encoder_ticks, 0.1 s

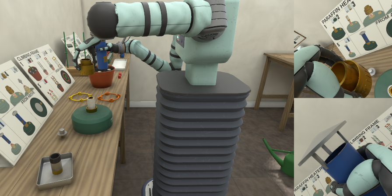R joints 0 15 -9 131 35 -43 95, 451 -132 313, 49 87 -4, 87 -49 0, 21, tips 12 23 103, 17 64 107, 3 47 105. L joints 83 38 -72 111 110 -141 173, 456 81 283, 0 2 -100, -82 -57 -1, 53, tips 12 -6 105, 18 -72 106, 3 -71 105. Torso joints 341. Base. Camera 246 894 495, -4 -92 -39, -100 3 2
2050,2219,1949,3537,2441,1557,3129,21,12,23,103,17,64,107,3,47,105,2997,2479,1223,3309,3300,440,4018,53,12,-6,105,18,-72,106,3,-71,105,341,0,0,2048

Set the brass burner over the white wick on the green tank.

2051,2218,1948,3537,2441,1555,3130,6,14,43,98,17,59,106,4,32,98,3082,2410,1053,3233,3227,639,4016,38,14,-27,103,18,-59,105,3,-63,104,342,0,0,2048
